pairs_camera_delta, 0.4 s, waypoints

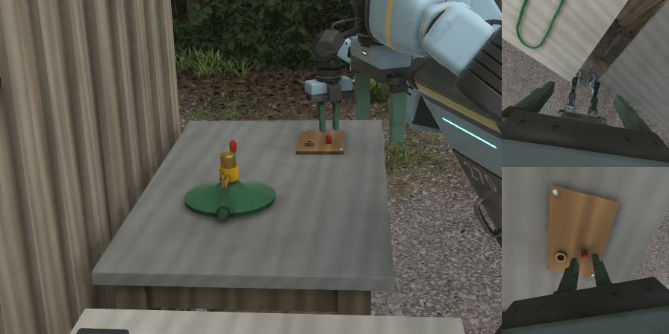R 199 -104 2126, 4 94 34, 95 -14 28, 26. L 191 -68 1244, 4 94 34, -27 -32 91, 110. Base. Camera 693, -4 -94 -34

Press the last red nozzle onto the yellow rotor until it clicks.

R: position x=+0 y=+13 z=+5 rotation rx=+0.0 ry=+0.0 rz=+0.1 | L: position x=+0 y=+0 z=+0 | base forward=+0 left=+0 turn_left=+0.0
